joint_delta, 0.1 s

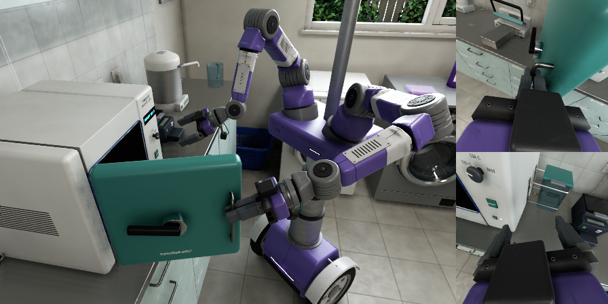R joints -30 46 -24 120 -122 54 139, 556 -209 193, 74 -52 -42, -42 -85 31, 94. L joints 57 54 55 86 26 10 -98, 674 292 246, 85 -42 -33, -45 -90 -1, 9. Torso joints 345. Camera 954 702 737, -46 -70 -54, -83 56 -1

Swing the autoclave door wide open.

R500500500499500500500500 L462506451414497555528491
